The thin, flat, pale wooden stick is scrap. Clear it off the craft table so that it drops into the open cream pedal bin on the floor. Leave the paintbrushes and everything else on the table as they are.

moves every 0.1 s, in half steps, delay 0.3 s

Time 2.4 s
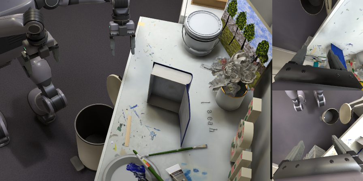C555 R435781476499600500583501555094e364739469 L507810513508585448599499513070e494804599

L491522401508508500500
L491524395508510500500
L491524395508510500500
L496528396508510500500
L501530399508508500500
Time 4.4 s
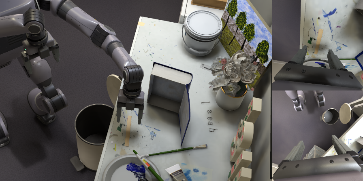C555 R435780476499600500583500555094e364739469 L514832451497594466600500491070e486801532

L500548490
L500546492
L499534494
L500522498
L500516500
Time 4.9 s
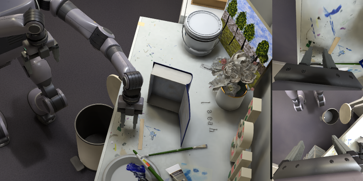C555 R435780476499600500583501555094e364739469 L514841449497594466600500491036e484804531

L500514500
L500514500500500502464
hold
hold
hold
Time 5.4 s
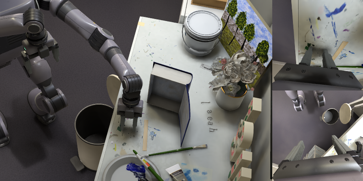C555 R434780476500600500583500555094e364739469 L514843449497594466600500491036e484805531

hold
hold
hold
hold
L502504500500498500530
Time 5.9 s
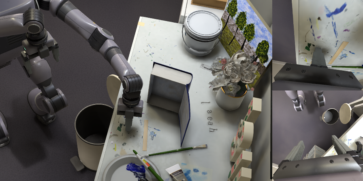C555 R434780476500600500583500555094e364739469 L514843449496594466600500491000e484805531

L502492500
L502478500496488499500
L503468497490476500500
L512472491488468501500
L523480482488466501500
L527488477486468501500
L529496475486468501500
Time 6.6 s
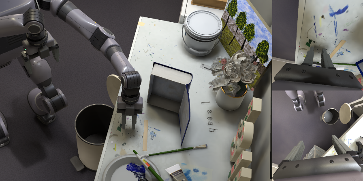C555 R435780476499600500583501555094e364739469 L515838448502592460600501507030e485806533

L529502477488466501500
L531502476487466499500
L532508478487470499500
L528516479490476500500
L519522485494486501500
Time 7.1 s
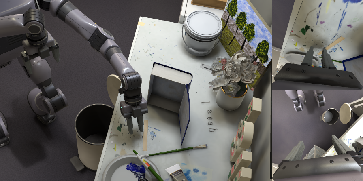C555 R435780476499600500583501555094e364739469 L523837442515587453593504537030e484806531

L512522491
L505522495
L501516498
L494512501
L486512503
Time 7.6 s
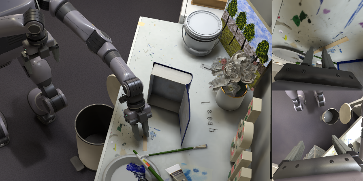C555 R435780476499600500583501555094e364739469 L528842438520584450588507547030e481805527

L472512505
L463512507
L453512509e510526524
L451512510
L450512508
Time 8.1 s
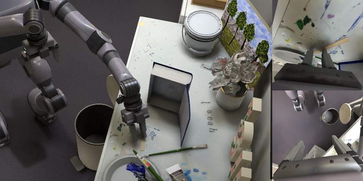C555 R435780476499600500583500555094e364739469 L523842438521584450588506547031e482809530

L454512507
L466512506
L479510505
L486500503
L492488502504504501500
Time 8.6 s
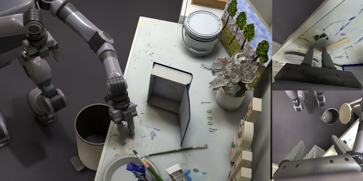C555 R435780476499600500583500555094e364739469 L512842440521584450588506547031e483814535

L496474501506516501500
L497466503510526500540
L500470510513532501500
L504474518515536501500
L510480526514536499500
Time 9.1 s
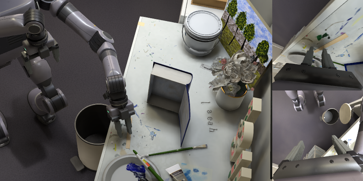C555 R435780476499600500583501555094e364739469 L510837440516586452592504538030e484811534

L513486530514534499500
L514494534514534499500
L514496532514532499500
L512498524510524500500
L507498513506514501500
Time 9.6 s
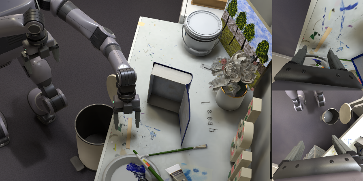C555 R435780476499600500583501555094e364739469 L513833447502592461600501506070e486804533

L503500505502506500500
L501500504
hold
L500500500502500500500
hold
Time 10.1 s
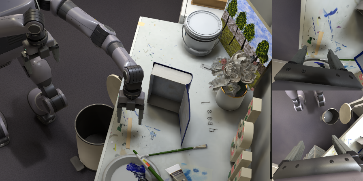C555 R435780476499600500583501555094e364739469 L514832451498594465600500494070e486801532

hold
hold
L501508496500500500466
L500518492
L501534487500502500500
L500546484
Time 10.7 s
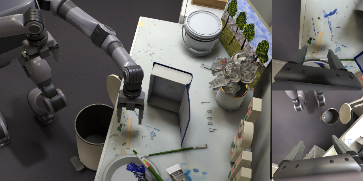C555 R435780476499600500583501555094e364739469 L515832451498594466600500494070e486801532

L501542487
L501532494
L501522498
L500516498
L500510498
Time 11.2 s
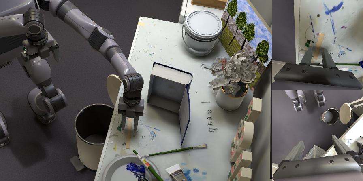C555 R435780476499600500583501555094e364739469 L515842448497594466600500493036e483803529

hold
L500510498500500500464
hold
hold
hold
hold
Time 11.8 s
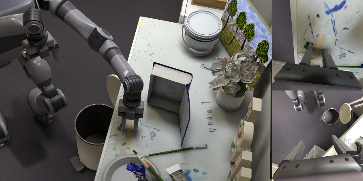C555 R434780476499600500583501555094e364739469 L515843448497594466600500493036e483804529

hold
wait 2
L502500501
L502486501
L497458505
L486438510
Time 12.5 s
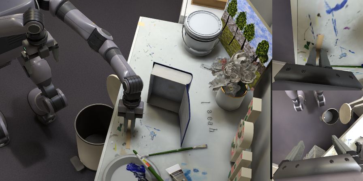C555 R435780476499600500583500555094e364739469 L514843447497594466600500493015e483804529

L461454526
L434478542502500500500e527534553
L419500556506500501500
L412512560
L412526562507500503500
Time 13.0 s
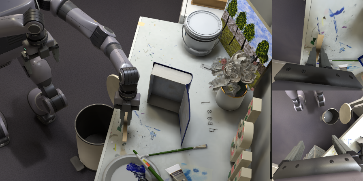C555 R435780476499600500583501555094e364739469 L507833453498594466600499493015e487806536

L417536565506500501500
L425548563508500500500
L435562563
L446576560507500503500
L458584555507500503500
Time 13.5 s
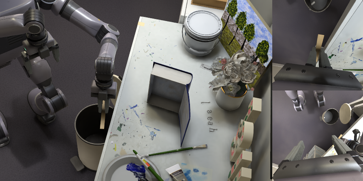C555 R435780476499600500583500555094e364739469 L485840469499596471600499493015e489818550

L467590551506500501500
L475594549506500499500
L482598547506500499500
L488600544506500501500
L491600541506500501500
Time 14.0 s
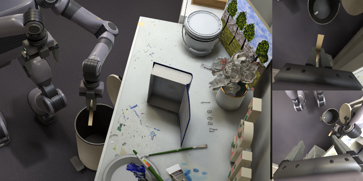C555 R435780476499600500583500555094e364739469 L474862483499597476600499493015e487828565

L493598541
L491598541504500499500
L493600541506500499500
L493600541506500501500
L493598539504500501500
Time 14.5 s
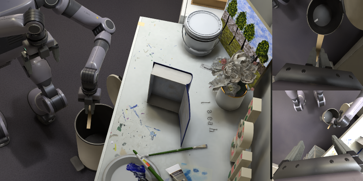C555 R435780476499600500583500555094e364739469 L472889495499598481600499494015e483835577

L495600538506498499500
L498600535506498499500
L500602533504500499500e479520499
L501602531504500499500
L506602523506500499500
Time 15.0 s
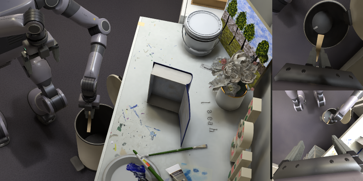C555 R435780476499600500583500555094e364739469 L470916505500599486600500494015e477841581

L507604521506500499500
L512604518504500499500
L516604515504500499500
L518592506504500499500
L519578502504498499500
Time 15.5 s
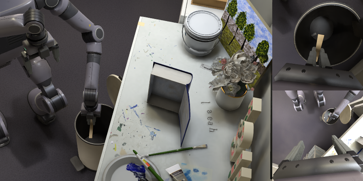C555 R435780476499600500583501555094e364739469 L472945512500600491600499494015e469848575

L519562502504498499500
L513542503
L509524502501500498500
L504512501501500498500
L502506501
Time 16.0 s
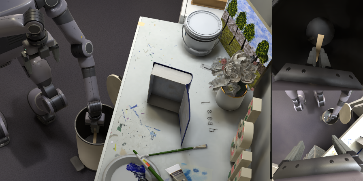C555 R435780476499600500583501555094e364739469 L475964513500600494600500494015e458852557

hold
hold
hold
L500500502500500500525
hold
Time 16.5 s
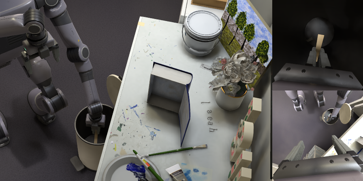C555 R435780476499600500583501555094e364739469 L476966513501600494600499494015e455852553

hold
hold
hold
hold
L500494500
L498484500
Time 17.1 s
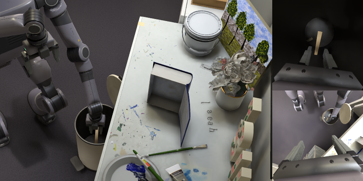C555 R435780476499600500583501555094e364739469 L476966513501600494600499494040e455852553

L495470505
L492450510
L491434513500500502540
L489420513500500502540e554474571
L487410515500500500540
